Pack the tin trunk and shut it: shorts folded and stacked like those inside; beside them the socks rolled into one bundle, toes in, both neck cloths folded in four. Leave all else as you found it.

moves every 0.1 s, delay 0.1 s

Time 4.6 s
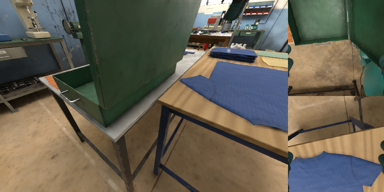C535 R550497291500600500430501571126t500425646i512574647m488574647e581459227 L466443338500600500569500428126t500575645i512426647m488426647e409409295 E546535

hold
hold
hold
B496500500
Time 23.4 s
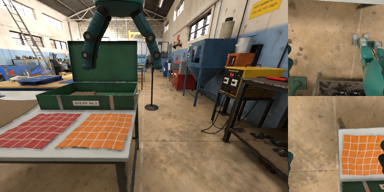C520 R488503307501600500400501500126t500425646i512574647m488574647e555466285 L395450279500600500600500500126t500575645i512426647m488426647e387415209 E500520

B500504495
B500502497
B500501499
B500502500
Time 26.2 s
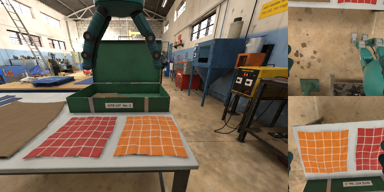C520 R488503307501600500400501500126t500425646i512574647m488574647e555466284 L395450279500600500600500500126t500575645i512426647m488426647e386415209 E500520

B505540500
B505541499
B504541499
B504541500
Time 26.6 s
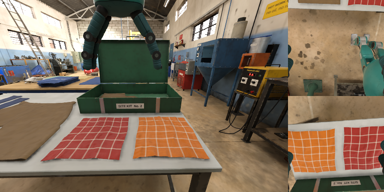C520 R488503307501600500400501500126t500425646i512574647m488574647e555466284 L395450279500600500600500500126t500575645i512426647m488426647e386415209 E500520

B504540500
B505539500
B505539500
B504539500
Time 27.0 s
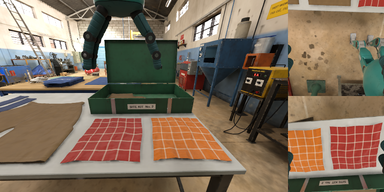C520 R488503307501600500400501500126t500425646i512574647m488574647e555466285 L395450279500600500600500500126t500575645i512426647m488426647e387415209 E500520

B504538499
B504537499
B504536500
B504535500
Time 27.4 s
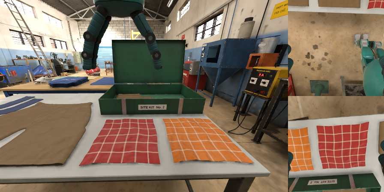C520 R488503307501600500400501500126t500425646i512574647m488574647e555466285 L395450279500600500600500500126t500575645i512426647m488426647e387415209 E500520

B504533500
B504532500
B503530500
B503529499
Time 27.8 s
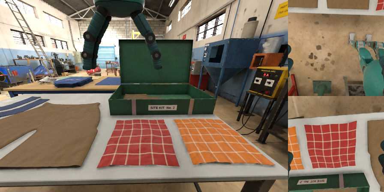C520 R488503307501600500400501500126t500425646i512574647m488574647e555466285 L395450279500600500600500500126t500575645i512426647m488426647e386415209 E500520

B503527499
B503525500
B503524500
B502522500
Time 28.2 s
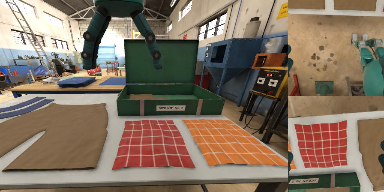C520 R488503307501600500400501500126t500425646i512574647m488574647e555466285 L395450279500600500600500500126t500575645i512426647m488426647e387415209 E500520

B502520500
B502518500
B502516500
B501513500
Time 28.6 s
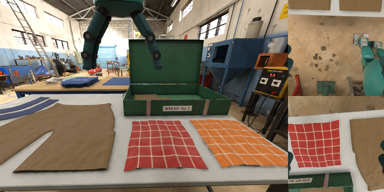C520 R488503307501600500400501500126t500425646i512574647m488574647e555466285 L395450279500600500600500500126t500575645i512426647m488426647e387415209 E500520

B501511500
B501509500
B501507500
B501504500
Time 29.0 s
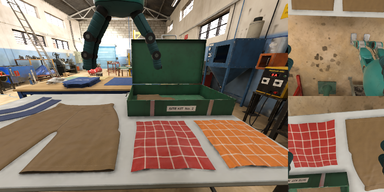C520 R488503307501600500400501500126t500425646i512574647m488574647e555466285 L395450279500600500600500500126t500575645i512426647m488426647e386415209 E500520

hold
hold
hold
hold
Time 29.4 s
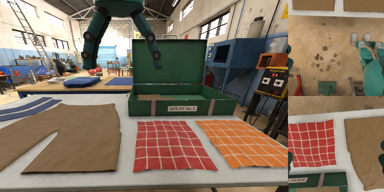C520 R488503307501600500400501500126t500425646i512574647m488574647e555466284 L395450279500600500600500500126t500575645i512426647m488426647e386415209 E500520

hold
hold
hold
hold
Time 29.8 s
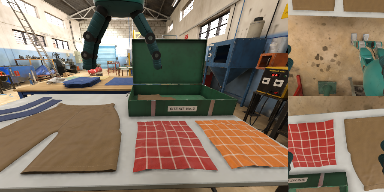C520 R488503307501600500400501500126t500425646i512574647m488574647e555466284 L395450279500600500600500500126t500575645i512426647m488426647e386415209 E500520

hold
B500502500
B500504499
B499507499
B499509499
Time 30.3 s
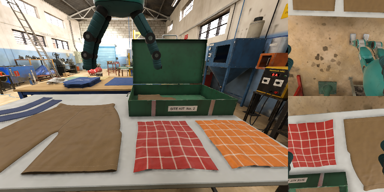C520 R488503307501600500400501500126t500425646i512574647m488574647e555466285 L395450279500600500600500500126t500575645i512426647m488426647e387415209 E500520

B499510499
B499512499
B499514498
B499516498
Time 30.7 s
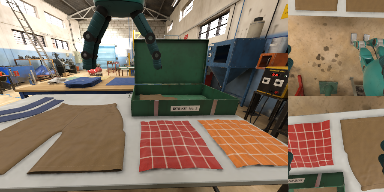C520 R488503307501600500400501500126t500425646i512574647m488574647e556466285 L395450279500600500600500500126t500575645i512426647m488426647e387415209 E500520

B499518498
B498520498
B498521497
B498523497
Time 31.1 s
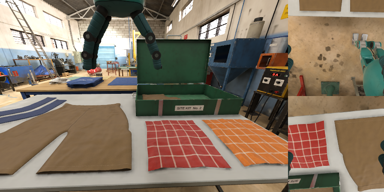C520 R488503307501600500400501500126t500425646i512574647m488574647e556466285 L395450279500600500600500500126t500575645i512426647m488426647e388415209 E500520

B498525497
B498527496
B498527496
B498529496
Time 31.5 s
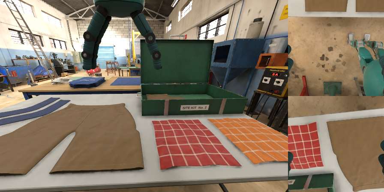C520 R488503307501600500400501500126t500425646i512574647m488574647e557466285 L395450279500600500600500500126t500575645i512426647m488426647e388415209 E500520

B497531496
B497532496
B497533496
B497534496
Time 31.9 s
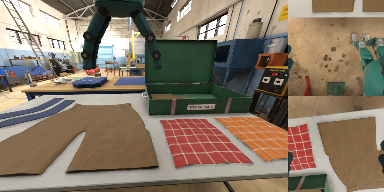C520 R488503307501600500400501500126t500425646i512574647m488574647e557466285 L395450279500600500600500500126t500575645i512426647m488426647e388415209 E500520

B497536496
B497536496
B497537495
B497538495
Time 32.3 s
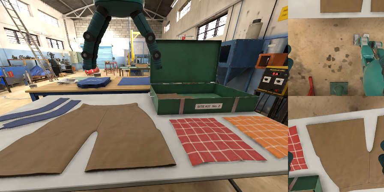C520 R488503307501600500400501500126t500425646i512574647m488574647e557466285 L395450279500600500600500500126t500575645i512426647m488426647e388415209 E500520

B497539495
B497540495
B497540495
B497540495
